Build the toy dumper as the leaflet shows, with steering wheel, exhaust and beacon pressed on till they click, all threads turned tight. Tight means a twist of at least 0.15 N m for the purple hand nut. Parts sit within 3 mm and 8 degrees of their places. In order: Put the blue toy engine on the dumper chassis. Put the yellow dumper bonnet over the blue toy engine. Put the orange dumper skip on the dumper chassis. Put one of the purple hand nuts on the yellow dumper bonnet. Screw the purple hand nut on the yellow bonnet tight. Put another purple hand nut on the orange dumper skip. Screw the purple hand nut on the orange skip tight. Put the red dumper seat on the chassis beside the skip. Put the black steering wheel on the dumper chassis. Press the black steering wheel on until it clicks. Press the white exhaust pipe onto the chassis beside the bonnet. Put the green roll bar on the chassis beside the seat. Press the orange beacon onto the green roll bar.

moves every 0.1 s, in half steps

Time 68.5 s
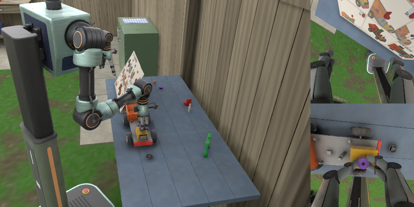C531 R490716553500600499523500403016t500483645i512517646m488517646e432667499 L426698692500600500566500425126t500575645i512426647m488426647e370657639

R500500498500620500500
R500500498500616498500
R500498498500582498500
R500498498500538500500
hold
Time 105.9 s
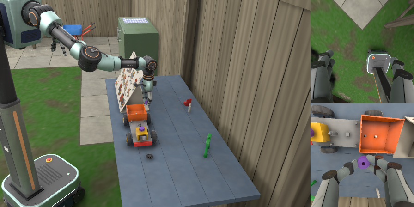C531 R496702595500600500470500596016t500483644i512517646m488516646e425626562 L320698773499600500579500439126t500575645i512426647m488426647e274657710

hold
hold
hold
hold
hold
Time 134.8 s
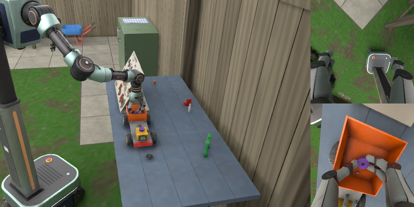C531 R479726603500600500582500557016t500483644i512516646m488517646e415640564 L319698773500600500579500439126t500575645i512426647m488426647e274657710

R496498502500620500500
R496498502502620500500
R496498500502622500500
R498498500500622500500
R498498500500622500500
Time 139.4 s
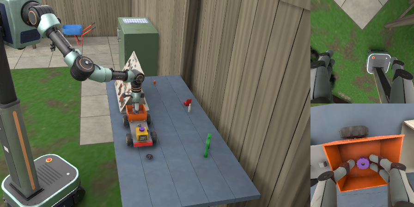C531 R479725603500600500487500599034t500474646i512525646m488525647e415640564 L319698773500600500579500439126t500575645i512426647m488426647e274657710

R498498500500502500500t500503500i500498501m500497500
R500498498500504500500t500511500i500490501m500488500
Rt500504499i500499500m500497499
Rt500513496i500490497m500489497
Rt500502500i500494500m500499500
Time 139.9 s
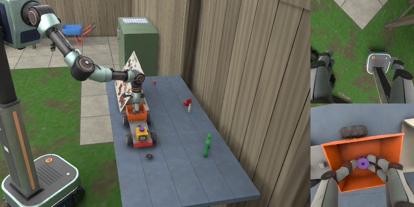C531 R480726602500600500488500599019t500482644i512519646m488518646e415640564 L319698773500600500579500439126t500575645i512426647m488426647e274657710

R498496500500508498500t500510497i500491498m500491498
R496496500500544498500t500520491i500483494m500483494
R496500500500582500500t500526487i500480491m500479491
R496500500502606500500t500521490i500484493m500484493
R496498500502614500500t500522490i500484493m500484493
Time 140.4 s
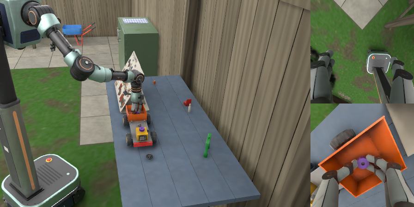C531 R479726603500600500544499590016t500483644i512516646m488516646e415640564 L319698773500600500579500439126t500575645i512426647m488426647e274657710

R496500500500614500500i500483494m500483494
R496502502500614500500t500523489i500483493m500483493
R496504502500616500500i500482493
R496506502500616500500t500526487i500480492m500480492
R498508500500616500500t500529485i500478490m500478490
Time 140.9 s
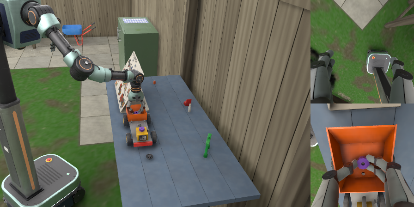C531 R479726603501600500599499510016t500483644i512516646m488516646e415640564 L319698773500600500579500439126t500575645i512426647m488426647e274657710

R498508500502606500500i500477490
R498508500502568500500
R498508500500530502500
hold
R498508498
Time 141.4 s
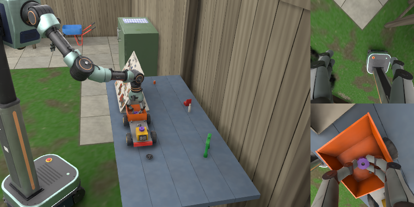C531 R479726604500600500595500469015t500483644i512516646m488516646e415641565 L319698773500600500579500439126t500575645i512426647m488426647e274657710

hold
R498508498500504500500
R498508498500526500500
R498508498500552500500
R498508498502566500500
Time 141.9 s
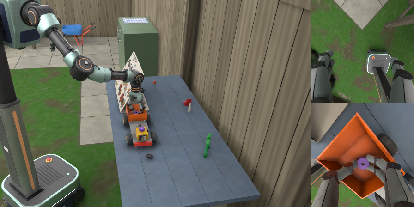C531 R479726604501600500585499448015t500483644i512516646m488516646e415641565 L319698773500600500579500439126t500575645i512426647m488426647e274657710

R498508500502570500500
R498508498500572502500
R496508500500572502500
R496508500500572500500
R496508500502572500500
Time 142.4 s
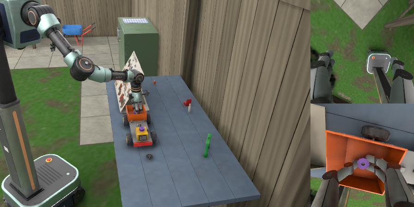C531 R479726604501600500538499408015t500484644i512516646m488516646e415641565 L319698773500600500579500439126t500575645i512426647m488426647e274657710

R496508498502572500500
R496508496500566502500
R496508498500544502500
hold
hold
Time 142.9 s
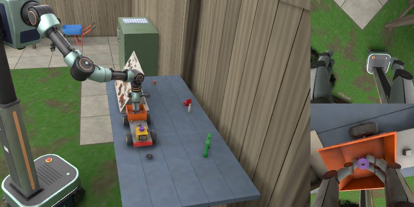C531 R479726604501600500502500400015t500483644i512516646m488516646e415641566 L319698773500600500579500439126t500575645i512426647m488426647e274657710

hold
R496508496500522500500
R496508498500540500500
R496508498500534502500
R494508497
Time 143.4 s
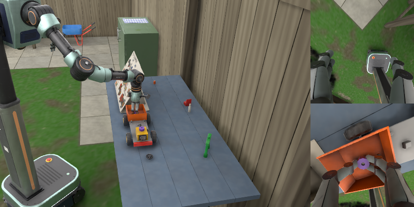C531 R480726604501600500484500401015t500483644i512516646m488516646e415641566 L319698773500600500579500439126t500575645i512426647m488426647e274657710

hold
hold
R494502495502496500500t500515494i500488496m500488496
R494498495502488500500t500499500i500499500m500499500
R494498497500490500500t500499500i500501500m500501500
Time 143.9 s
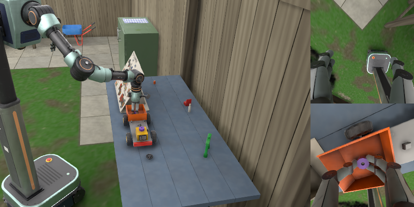C531 R479726604501600500489500401018t500481645i512516646m488516646e415641565 L319698773500600500579500439126t500575645i512426647m488426647e274657710

R494492499t500498500i500503500m500503500
R492472499500496500500t500498500i500504500m500504500
R486446499500488500500t500495500i500507500m500506500
R462424502500464500500t500494500i500506500m500506500
R437420506500442500500
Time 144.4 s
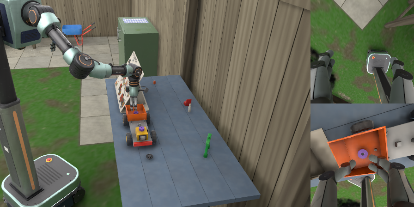C531 R475715604501600500506500400031t500475645i512524646m488523646e416634557 L319698773500600500579500439126t500575645i512426647m488426647e274657710

R427436509500436500500i500502500
R435460508500444502500
R459480506500466502500
hold
hold
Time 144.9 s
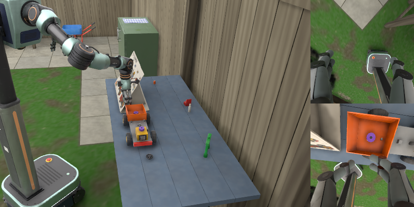C531 R464708606501600500537499407034t500474645i512525647m488525646e420618548 L319698773500600500579500439126t500575645i512426647m488426647e274657710

hold
hold
hold
hold
R496496498
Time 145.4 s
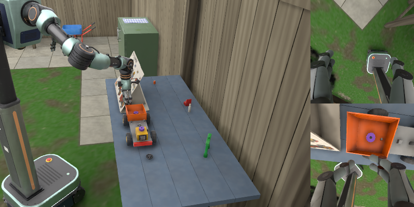C531 R464708606500600500537500407034t500474645i512525647m488525646e420618548 L319698773500600500579500439126t500575645i512426647m488426647e274657710

hold
hold
hold
R518502496500480500500
R541504492500458500500
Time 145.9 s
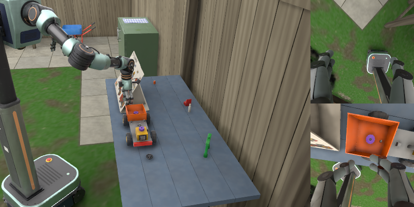C531 R467708605500600500545500410034t500474645i512525647m488525646e420619548 L319698773500600500579500439126t500575645i512426647m488426647e274657710

R561508490502440500500
R567514490500436500500
R549532493500452500500
R524550496500470498500
R506558499
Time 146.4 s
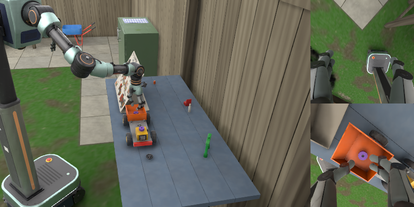C531 R479716604500600500576501435034t500474645i512525647m488525646e418633558 L319698773500600500579500439126t500575645i512426647m488426647e274657710

R500556500
R498544500
R498530498
R498514500
R498504500500500500500
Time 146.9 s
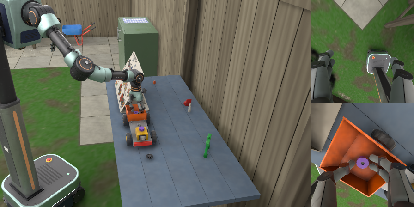C531 R479725604500600500576500435034t500474645i512525646m488525646e415640564 L319698773500600500579500439126t500575645i512426647m488426647e274657710

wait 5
R498496500
hold
hold
hold
R496498500500502500500t500507500i500492500m500493500
R496498502500504500500t500511500i500488500m500489500
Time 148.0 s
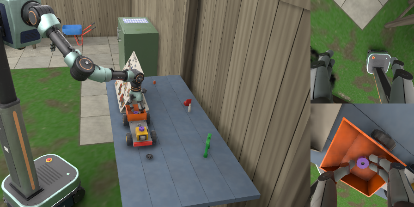C531 R479725604500600500576500434028t500477645i512522647m488522646e415640564 L319698773500600500579500439126t500575645i512426647m488426647e274657710

Rt500511500
R496498500500502498500t500506498i500495498m500495499
Rt500516492i500488494m500489495
R496500498t500526485i500480490m500480491
R498504500500504500500t500527485i500478490m500479490
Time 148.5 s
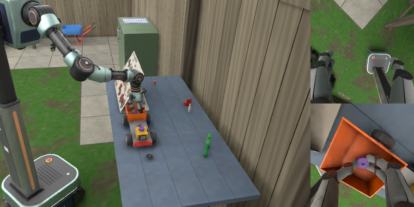C531 R479726604500600500574500433016t500483644i512516646m488516646e414640564 L319698773500600500579500439126t500575645i512426647m488426647e274657710

R498508500500506500500t500527486i500477490m500478491
R498508500
hold
hold
R498508498500502502500
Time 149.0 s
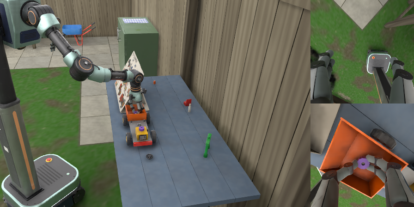C531 R479726604501600500573499432015t500484644i512516645m488516645e414641565 L319698773500600500579500439126t500575645i512426647m488426647e274657710

hold
hold
R498508498500532500500
R498508498500560500500
R498508498500550500500
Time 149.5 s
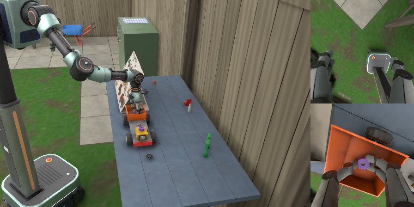C531 R479726604501600499554499416015t500484644i512515645m488517646e414641565 L319698773500600500579500439126t500575645i512426647m488426647e274657710

R496508498502524502500
hold
hold
R496506498i500480491m500477490
R496506498500502500500t500521490i500484494m500482493
R496502498500496500500t500507497i500494498m500494498
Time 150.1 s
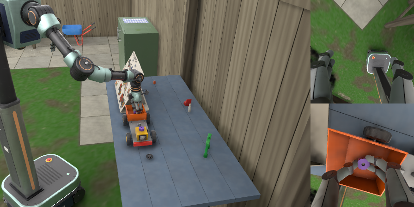C531 R479726605501600500551499414016t500483644i512515645m488517646e415641565 L319698773500600500579500439126t500575645i512426647m488426647e274657710

R496498498500490502500t500499500i500501500m500501500
R496496498500492502500t500498500i500502500m500502500
R496492498t500497500i500503500m500503500
R492470499t500497500i500504500m500504500
R484444500t500494500i500507500m500505500
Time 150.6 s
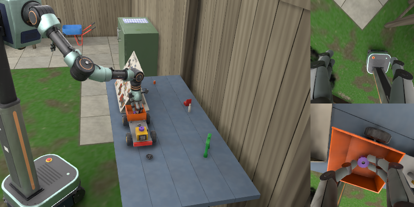C531 R478722605500600500555499416024t500479644i512520646m488521646e415640563 L319698773500600500579500439126t500575645i512426647m488426647e274657710

R462422502t500495501i500507501
R437422506i500505501m500503501
R429438509t500498501i500502501
R437460508
R459480504
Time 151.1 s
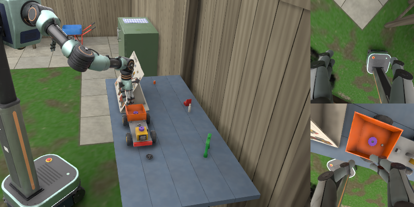C531 R464708606501600499555499416034t500474645i512525647m488525647e419621549 L319698773500600500579500439126t500575645i512426647m488426647e274657710

hold
hold
hold
hold
hold
B502498500
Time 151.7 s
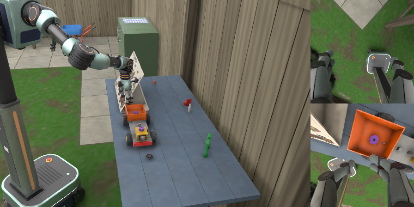C531 R464708606500600500555500416034t500474645i512525647m488525647e420618548 L319698773500600500579500439126t500575645i512426647m488426647e274657710

B507493500
R498498500 B514486500
B522478499
B529470499
B536463499
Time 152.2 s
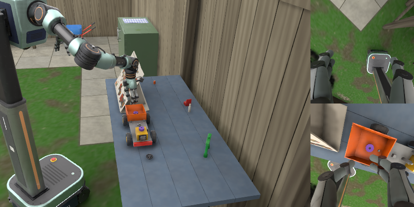C531 R474707607501600500555499416034t500474645i512525647m488525647e431619549 L330698774500600500579500438126t500575645i512426647m488426647e285657712

B541459499
B546454498
B549451498
B551449498
B550450499
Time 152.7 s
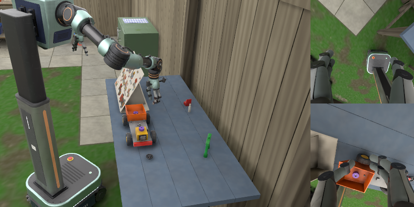C531 R508708611500600500554500416034t500474645i512525647m488525647e463618552 L364698778500600500578500438126t500575645i512426647m488426647e318657716

B551449499
B548452499
B545455498
B541459498
B535465499
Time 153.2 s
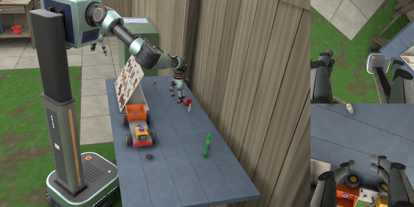C531 R542708614500600500554500416034t500474645i512525647m488525647e496618556 L399698782499600500578500438126t500575645i512426647m488426647e352657720

B529471499
B523477499
B515485500
B507493500
hold
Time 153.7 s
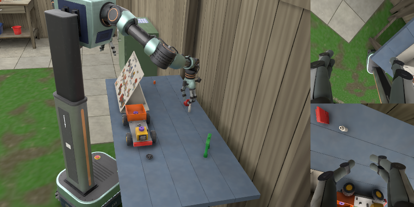C531 R557708615500600500554500416034t500474645i512525647m488525647e511617557 L414698784499600500578501438126t500575645i512426647m488426647e367657721

hold
hold
hold
hold
hold
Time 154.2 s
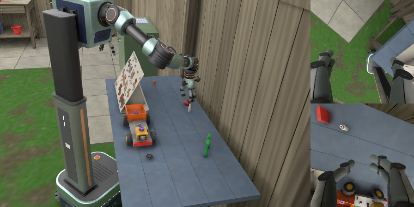C531 R555708615500600500554500416034t500474645i512525647m488525647e510618557 L413698784500600500578500437126t500575645i512426647m488426647e367657721

hold
hold
hold
hold
R504504522500480500500t500493500i500507500m500506500
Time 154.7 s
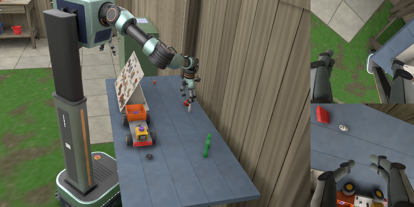C531 R556708615500600500554499416034t500474645i512525647m488525647e511618557 L413698783500600500578500437126t500575645i512426647m488426647e367657721

R509512551500456500500t500488500i500512500m500512500
R514522586500430500500
R516524604500416498500t500493500
R516528620500404500500
R517528618500404498500
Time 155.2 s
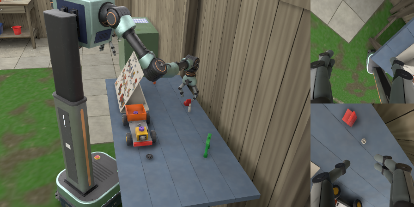C531 R560713635500600500592500460057t500463645i512536647m488536647e504646580 L414698784500600500578500437126t500575645i512426647m488426647e367657721

R516530620500400498500
R517526612500404498500
R515520592500420498500
R510514565500442498500
R505508535500468498500
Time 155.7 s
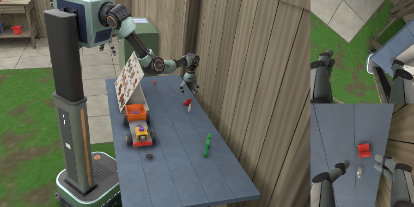C531 R564720662500600500595500532058t500462645i512537647m488537647e503653611 L414698784500600500578500437126t500575645i512426647m488426647e367657721

hold
hold
R498498496500500500500
hold
hold
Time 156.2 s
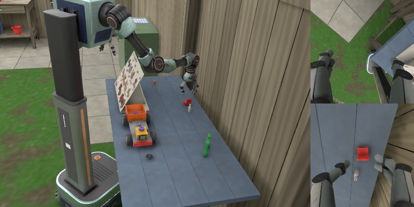C531 R564721663500600500593500537058t500462645i512537647m488537647e503653613 L413698783500600500578500437126t500575645i512426647m488426647e367657721

hold
hold
R500516498
R502536498
R500552500500502500500
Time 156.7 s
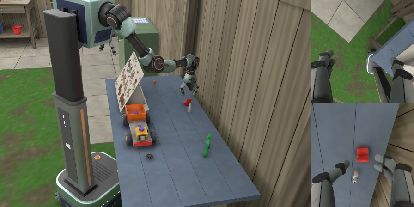C531 R565724663500600500593500537058t500462645i512537647m488537647e503652615 L413698784500600500578500437126t500575645i512426647m488426647e367657721

R500556500
R498556500
R500556498
R498546500
R498532500
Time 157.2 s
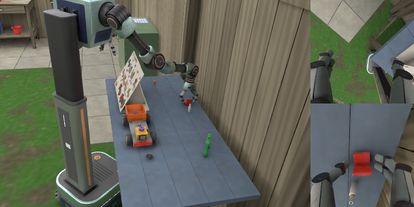C531 R565739663499600500593501536058t500462645i512537647m488537647e504651622 L414698784500600500578500437126t500575645i512426647m488426647e367657721

R498514498
hold
hold
hold
Rt500508500i500492500m500491500
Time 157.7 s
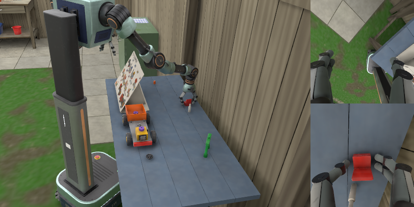C531 R565741663500600500593500536057t500462645i512537647m488537647e504650623 L413698784500600500578500437126t500575645i512426647m488426647e367657721

Rt500512500i500488500m500488500
Rt500512500i500488500m500488500
Rt500502500i500498500m500498500
Rt500508498i500494498m500493498
Rt500516494i500488496m500488496
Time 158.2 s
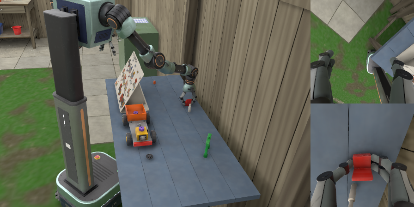C531 R565741663500600500593500536037t500473645i512527646m488526647e504650623 L413698784500600500578500437126t500575645i512426647m488426647e367657721

Rt500522492i500483495m500483495
hold
R492486497500486500500i500483495m500483495
R482462496500464500500
R471438493500438498500
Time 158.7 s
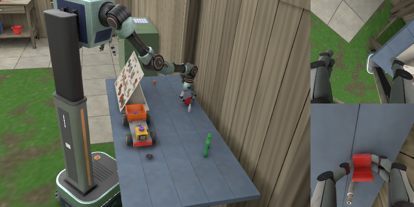C531 R563736663500600500586500551034t500474645i512526646m488525646e502652620 L414698784500600500578500437126t500575645i512426647m488426647e367657721

R461420490502418498500
R453408489500404500500
R449400489500396500500
R451402491500396502500
R459420492498414502500
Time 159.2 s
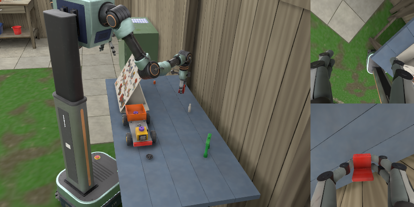C531 R551713661501600501520499598034t500474645i512526646m488525646e496657603 L413698784500600500578500437126t500575645i512426647m488426647e367657721

R470440495498436502500
R484468496500466502500
R496488498
R498498498500500500500
R498498498500500500500
